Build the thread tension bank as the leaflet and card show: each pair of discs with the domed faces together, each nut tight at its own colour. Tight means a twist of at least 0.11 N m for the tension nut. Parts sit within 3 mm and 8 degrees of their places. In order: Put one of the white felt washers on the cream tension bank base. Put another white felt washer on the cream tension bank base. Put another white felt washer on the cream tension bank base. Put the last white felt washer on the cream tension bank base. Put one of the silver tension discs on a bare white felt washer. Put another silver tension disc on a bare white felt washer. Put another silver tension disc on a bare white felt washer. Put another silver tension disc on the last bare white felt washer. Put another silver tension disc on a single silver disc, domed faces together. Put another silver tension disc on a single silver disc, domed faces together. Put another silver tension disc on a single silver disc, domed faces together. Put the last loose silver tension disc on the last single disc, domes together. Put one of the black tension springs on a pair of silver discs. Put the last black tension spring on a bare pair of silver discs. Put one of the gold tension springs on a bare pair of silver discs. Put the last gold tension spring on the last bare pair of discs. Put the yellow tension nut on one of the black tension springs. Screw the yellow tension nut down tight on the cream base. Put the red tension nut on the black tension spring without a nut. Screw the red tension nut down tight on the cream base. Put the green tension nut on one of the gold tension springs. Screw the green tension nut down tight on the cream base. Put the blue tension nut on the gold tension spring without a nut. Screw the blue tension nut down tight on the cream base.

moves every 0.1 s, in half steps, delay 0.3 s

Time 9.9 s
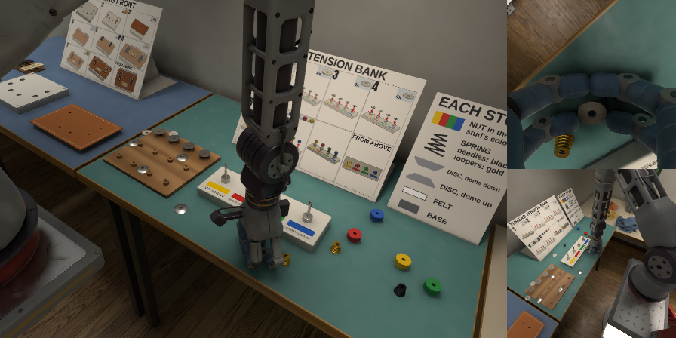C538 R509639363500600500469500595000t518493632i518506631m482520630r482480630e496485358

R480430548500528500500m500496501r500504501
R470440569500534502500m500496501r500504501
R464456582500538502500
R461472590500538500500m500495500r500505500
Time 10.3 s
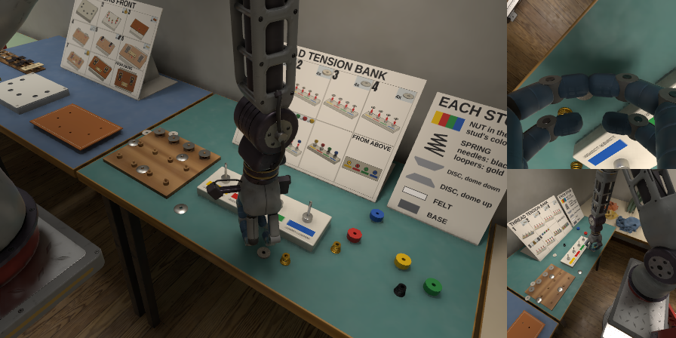C538 R506625370501600500485500599000t518494632i518506631m482516630r482485631e486472358

R461488594500538500500m500495500r500505500
R459496594500538500500m500495500r500505500
R461500594500538500500m500495500r500505500
R461500590502538500500m500495500r500505500
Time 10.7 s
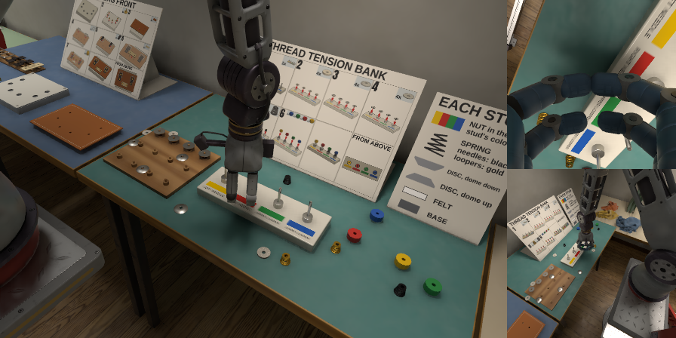C538 R498620387500600499509500600000t518494632i518507632m482511631r482490631e474468368

R469500579502540500500t500502498i500496498m500499499r500501499
R475500563500538500500t500505497i500493496m500496497r500504497
R483500546500532500500t500505497i500492496m500495497r500505497
R490500531502524500500
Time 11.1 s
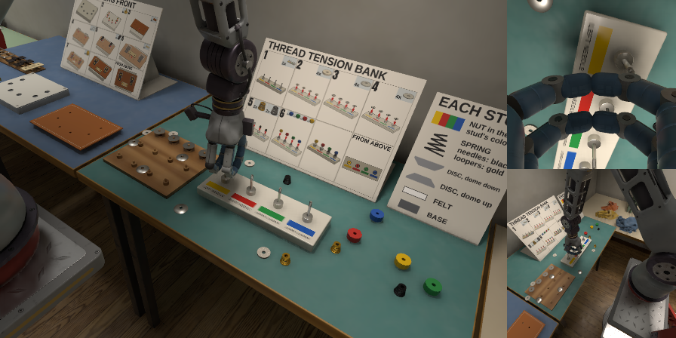C538 R490620405500600500537500593000t518494632i518507632m482507631r482494631e466470379

R494500515502514500500m500496498r500504498
hold
R500500500
hold
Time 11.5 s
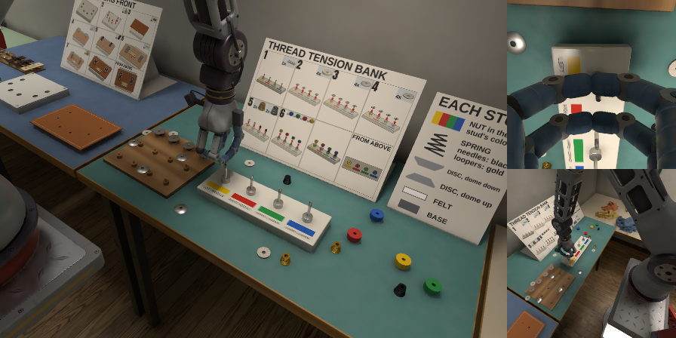C538 R487620413500600500553500585000t518495631i518506631m482506630r482494630e463471382

R502500498t500504497i500493496
R506502487500492500500t500499499i500499498m500502499r500498499
R511502473500484500500t500488499i500511499m500512500r500488500
R517504458500476502500t500482500i500519500m500518501r500481501
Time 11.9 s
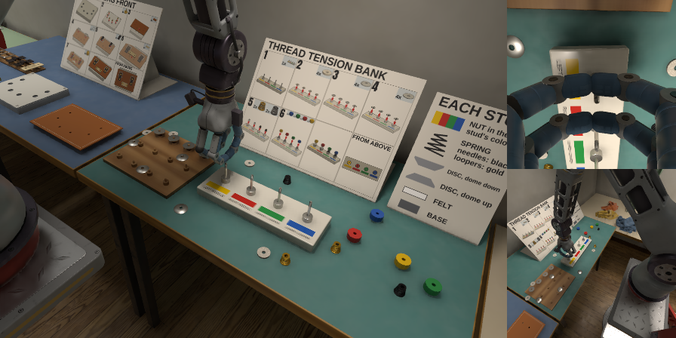C538 R488620412500600500553500585000t518495631i518506631m482506630r482494630e463471382

R523506444500470502500t500483501i500518500m500516501r500483501
R530508429500466500500
R536508420500466500500
R538510414500468500500
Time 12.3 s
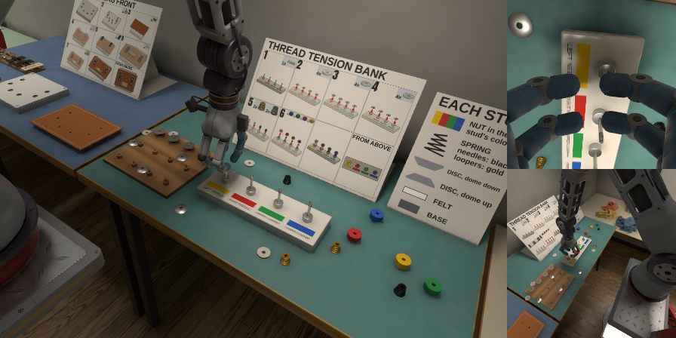C538 R492621402500600500536500593031t518476631i518523631m482523631r482477631e467470378

R538512414500468500500t500500499
R538514416500468498500
R538518416500468500500
R538524418500466500500
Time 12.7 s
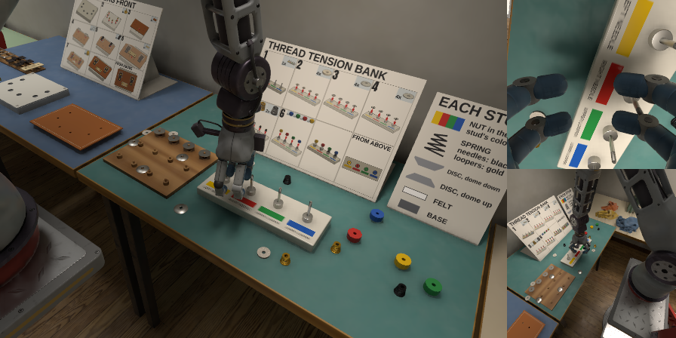C538 R500623384500600500513500599036t518474631i518526631m482525631r482474631e476470369

R535530424498466500500
R527534441498468498500
R519536456500468500500
R511532473500472500500
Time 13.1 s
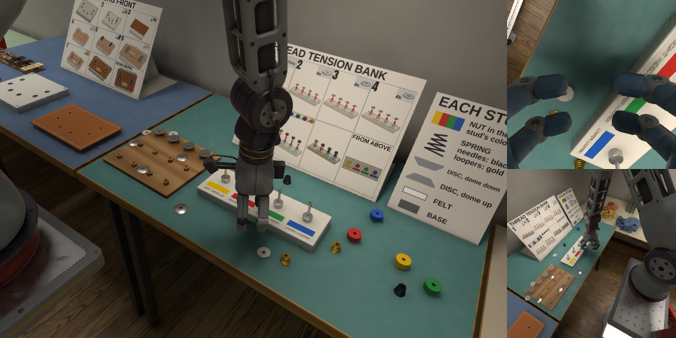C538 R507628369500600500491500600035t518474631i518526631m482525631r482474631e486473359

R506526487500480500500
R502514496500488498500
hold
hold
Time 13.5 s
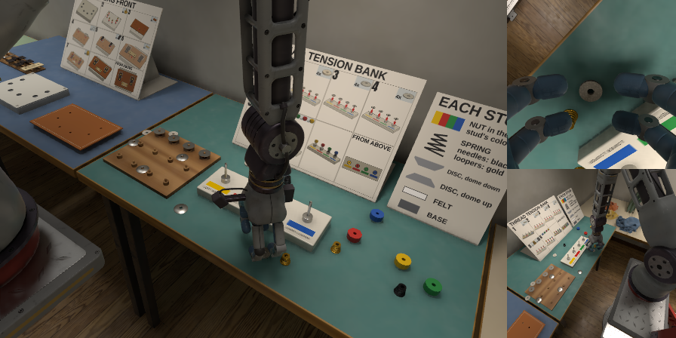C538 R510634363500600500472500596035t518474631i518526631m482525631r482474631e493479356

hold
R494508499
R490516499
R494528499
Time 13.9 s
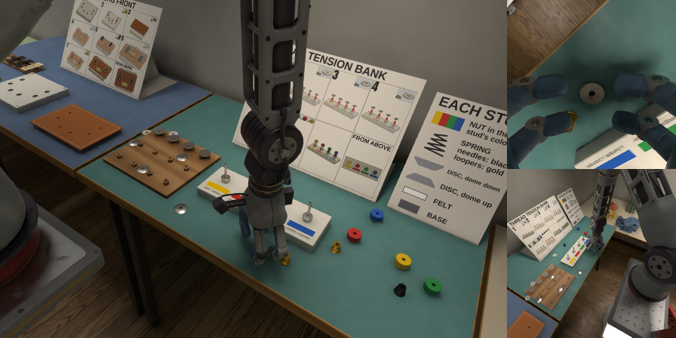C538 R510635363500600500470500595035t518474631i518526631m482525631r482474631e493479356

R498534500
R500534500
R500526500
R500514500
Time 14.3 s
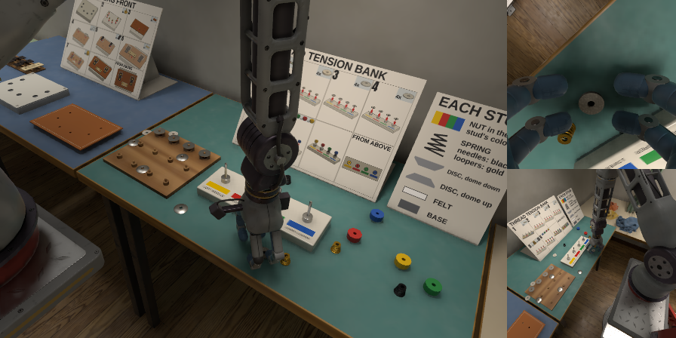C538 R509640363500600500470500595035t518474631i518526631m482525631r482474631e496484357

hold
hold
Rt500502500i500498500m500498500r500502500
Rt500506500i500495500m500495500r500505500
